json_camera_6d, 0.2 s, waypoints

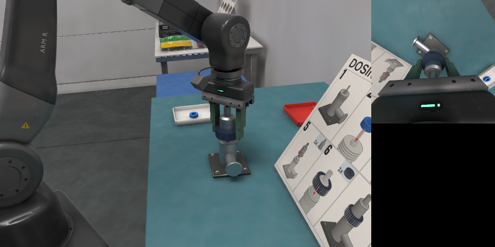R 99 15 756, 7 89 45, -75 -25 61, 56. Camera 461, -7 -89 -45
{"arm": {"position": [0.099, 0.015, 0.756], "rotation": [-0.660, 0.380, -0.648, -0.748, -0.254, 0.613], "gripper": 0.056}}

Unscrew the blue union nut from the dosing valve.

{"arm": {"position": [0.098, 0.015, 0.757], "rotation": [-0.012, 0.452, -0.892, -0.998, 0.054, 0.041], "gripper": 0.046}}
